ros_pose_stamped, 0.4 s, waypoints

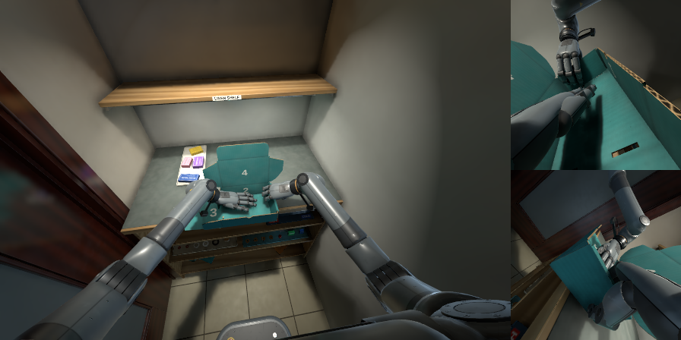R 587 -148 878, 42 17 -89, -1 98 19, 13, tips 17 35 121, 25 65 124, 6 65 124, -14 67 120. L 568 26 829, -2 -13 -99, -17 98 -13, 28, tips 58 -103 74, 33 -143 96, 6 -153 101, -22 -144 97. Base. Camera 127 -11 1525, 71 -9 -70, -13 -99 0
right_pose: {position: {x: 0.5870, y: -0.1483, z: 0.8780}, orientation: {x: 0.016, y: 0.972, z: 0.092, w: 0.216}}
right_gripper: {position: 0.0131}
right_thumb: {thumb_x: 0.0169, thumb_y: 0.0354, thumb_z: 0.1215}
right_index: {index_x: 0.0251, index_y: 0.0646, index_z: 0.1244}
right_middle: {middle_x: 0.0056, middle_y: 0.0654, middle_z: 0.1239}
right_ring: {ring_x: -0.0144, ring_y: 0.0671, ring_z: 0.1199}
left_pose: {position: {x: 0.5682, y: 0.0264, z: 0.8291}, orientation: {x: 0.083, y: -0.994, z: 0.065, w: 0.017}}
left_gripper: {position: 0.0281}
left_thumb: {thumb_x: 0.0582, thumb_y: -0.1032, thumb_z: 0.0741}
left_index: {index_x: 0.0333, index_y: -0.1427, index_z: 0.0963}
left_middle: {middle_x: 0.0056, middle_y: -0.1529, middle_z: 0.1014}
left_ring: {ring_x: -0.0219, ring_y: -0.1442, ring_z: 0.0966}
base: {forward: 0.0000, left: 0.0000, turn_left: 0.000}

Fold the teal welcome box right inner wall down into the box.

right_pose: {position: {x: 0.5902, y: -0.1477, z: 0.8789}, orientation: {x: 0.017, y: 0.971, z: 0.096, w: 0.217}}
right_gripper: {position: 0.0000}
right_thumb: {thumb_x: 0.0199, thumb_y: 0.0596, thumb_z: 0.1114}
right_index: {index_x: 0.0240, index_y: 0.0482, index_z: 0.1182}
right_middle: {middle_x: 0.0056, middle_y: 0.0554, middle_z: 0.1207}
right_ring: {ring_x: -0.0144, ring_y: 0.0651, ring_z: 0.1199}
left_pose: {position: {x: 0.5645, y: 0.0306, z: 0.8140}, orientation: {x: 0.074, y: -0.996, z: 0.043, w: 0.039}}
left_gripper: {position: 0.0132}
left_thumb: {thumb_x: 0.0576, thumb_y: -0.1034, thumb_z: 0.0741}
left_index: {index_x: 0.0332, index_y: -0.1419, index_z: 0.0968}
left_middle: {middle_x: 0.0046, middle_y: -0.1348, middle_z: 0.1174}
left_ring: {ring_x: -0.0220, ring_y: -0.1438, ring_z: 0.0971}
